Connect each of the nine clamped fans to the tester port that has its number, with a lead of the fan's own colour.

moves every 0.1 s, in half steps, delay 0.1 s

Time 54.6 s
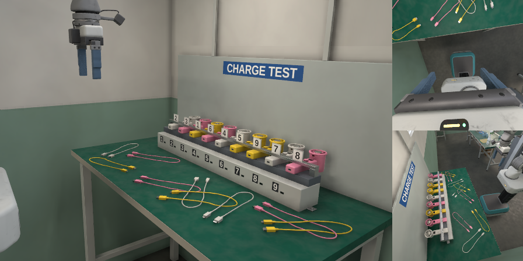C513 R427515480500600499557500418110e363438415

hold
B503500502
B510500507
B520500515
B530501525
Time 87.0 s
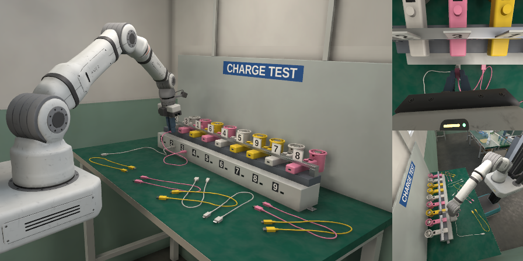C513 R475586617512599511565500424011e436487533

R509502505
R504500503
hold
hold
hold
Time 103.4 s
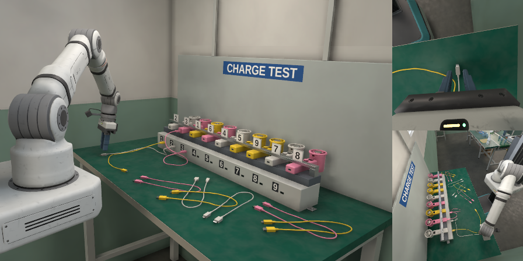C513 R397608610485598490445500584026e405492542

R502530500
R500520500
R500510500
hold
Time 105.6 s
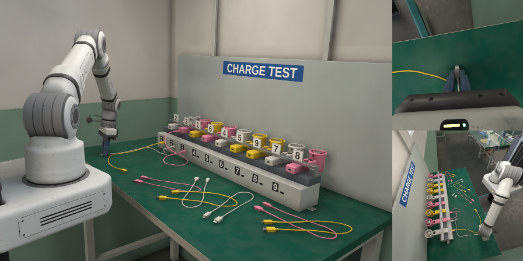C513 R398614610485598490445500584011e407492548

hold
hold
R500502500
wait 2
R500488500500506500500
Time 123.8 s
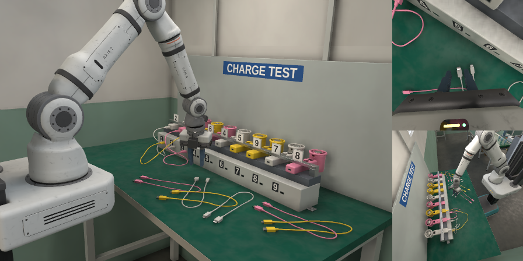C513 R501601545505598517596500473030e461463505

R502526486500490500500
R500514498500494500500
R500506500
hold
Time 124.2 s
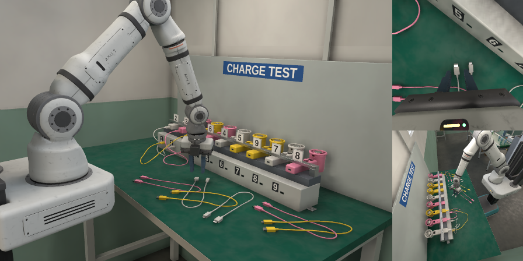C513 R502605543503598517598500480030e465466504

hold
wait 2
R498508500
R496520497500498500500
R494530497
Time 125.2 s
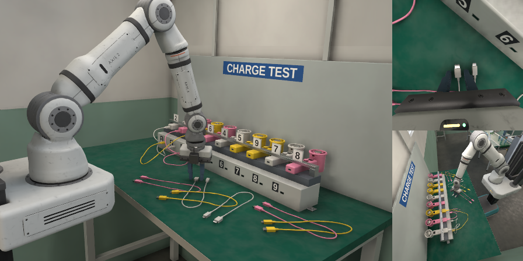C513 R501613542503598517598500482030e468470507

hold
R500502500500500500470
hold
hold
hold
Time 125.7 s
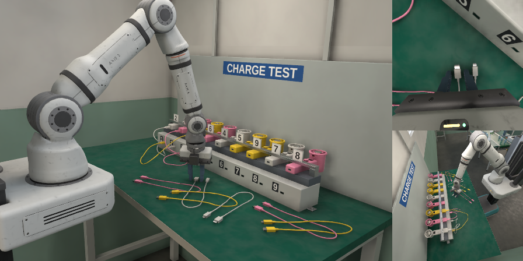C513 R501614542503598517598500482026e469471508

hold
hold
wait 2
R500490500500506500500
R500478500500512500500
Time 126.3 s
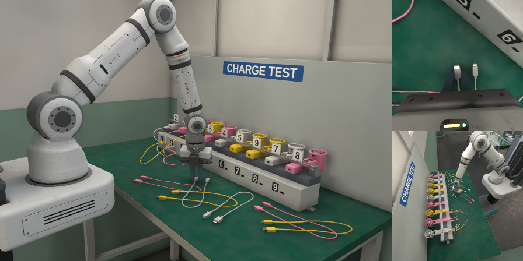C513 R501614542503598517598500482015e469471508

R499462506500520500500
R495456518500528500500
R489466549500534500500
R481482578502536498500
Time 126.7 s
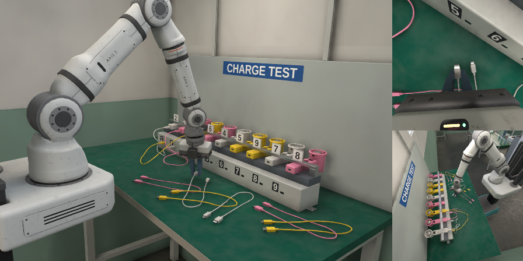C513 R501607544505598517595500469015e464467506

R476494596502540498500
R476496600504542499500
R478496596504540501500
R481496590502538500500
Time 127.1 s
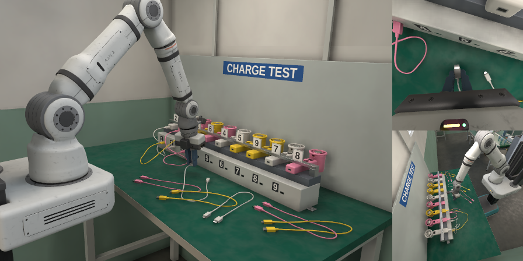C513 R497605562511598515583499444015e457468515

R492498572502534500500
R503502551502530500500
R512502530502524500500
R514502516502516500500
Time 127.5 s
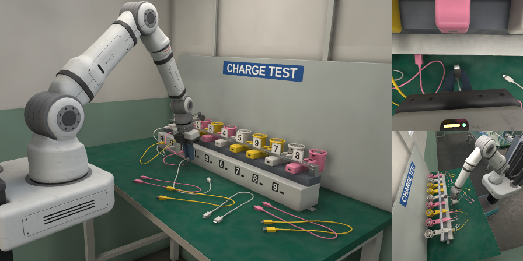C513 R494605576515598513569500427015e454473523

R509500507500508500500
hold
hold
hold
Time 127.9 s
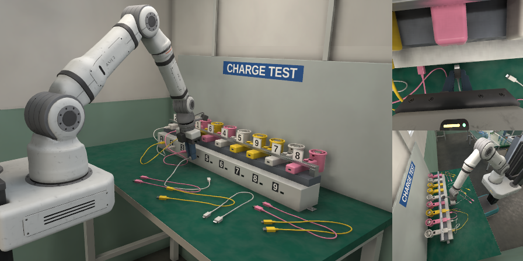C513 R497605579516598512561500421015e454475524

hold
hold
hold
hold
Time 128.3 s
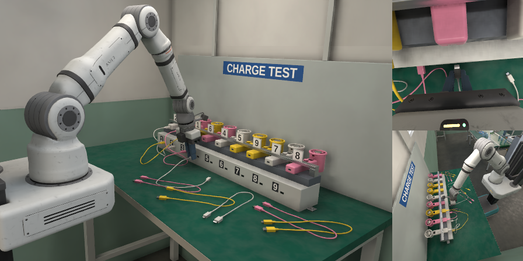C513 R497605579516598512561500421015e454474524

hold
hold
hold
hold
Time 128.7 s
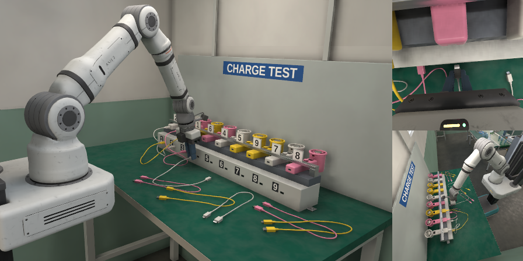C513 R497605579516598512561500421015e454474524

hold
hold
R504500501
R506500503498500500500
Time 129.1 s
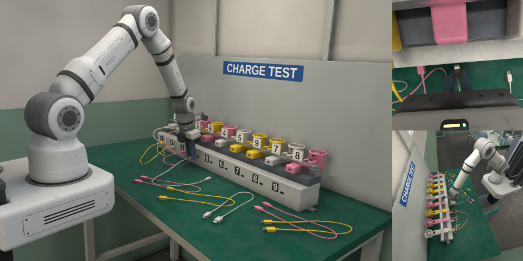C513 R497605579516598512561500421015e454474524

R507500505
R507500507
R509500507
R509500507
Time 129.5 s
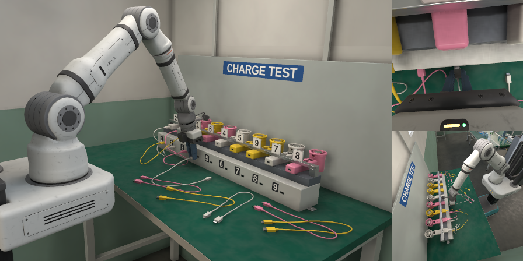C513 R498605580516598511561499421015e455476525

R513500510502500498500
R518500513503500496500
R520500515
R520500515503500496500
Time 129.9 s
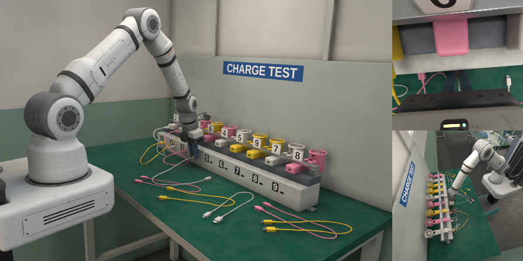C513 R499605581516598511561499421015e456477526

R518498515
hold
hold
R513500510505500497500
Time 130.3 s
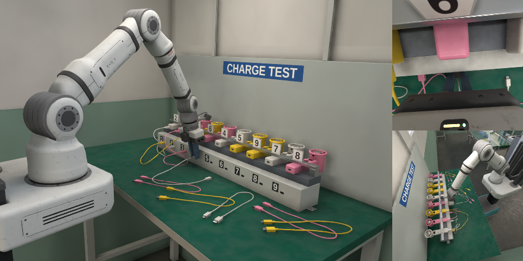C513 R500605582516598511561499421015e456477526

R505500505502500498500
R502500502
R498500500500500500500
hold
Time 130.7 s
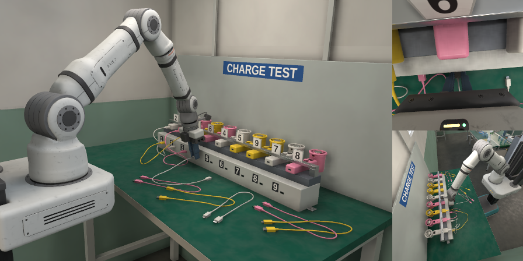C513 R500605582516598511561499421015e456477526

hold
R498500500500500500515
hold
hold
hold
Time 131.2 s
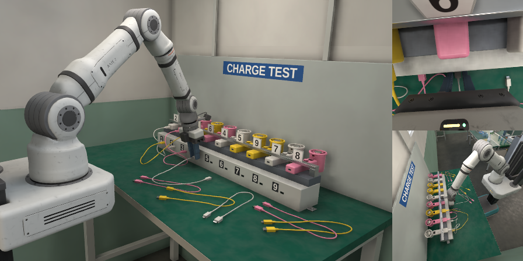C513 R500605582516598511561499421027e456477526

R500496498
R498484498
R495472493500498500500
R489468480500486500500
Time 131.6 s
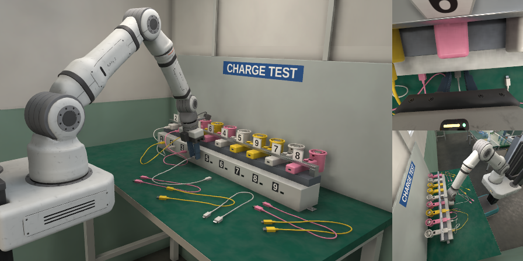C513 R500604582516598511561499421030e455476525

R485476464500474500500
R482488445500458500500
R479498432500446500500
R479502424500440500500
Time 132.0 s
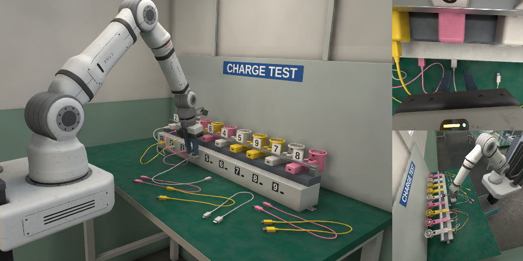C513 R498599576515598513571499429030e454469519

R477502422498436500500
R477502420498436500500
R475502420498434502500
R477504420498434500500
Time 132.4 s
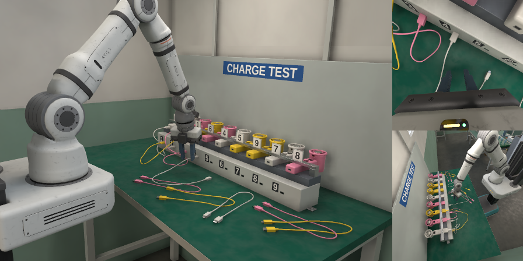C513 R492600559506598518596499471030e455463511

R477504422498434500500
R475504422498434500500
R475502420498434500500
R477502420498436500500
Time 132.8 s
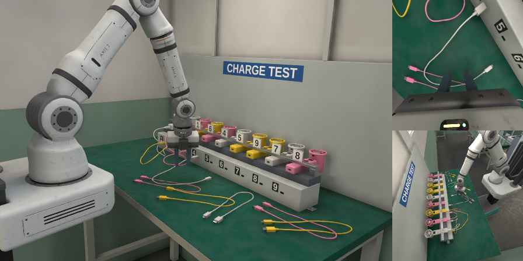C513 R488600544498598518599500511030e457460503

R477504420498436500500
R477504422498434500500
R475504422498434500500
R475504422498436500500
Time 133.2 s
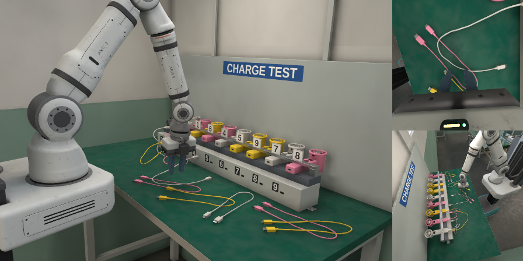C513 R482601526489598515581500559030e459457496

R475504420498436500500
R477502422500438498500
R480504430500442498500
R483510447498450500500
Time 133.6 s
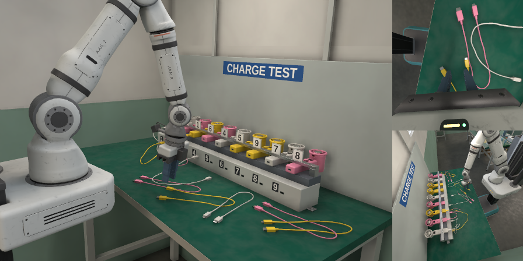C513 R477601509484598509546500589030e460455489

R489516464498460500500
R495518481498472500500
R497516492498482500500
R500510500
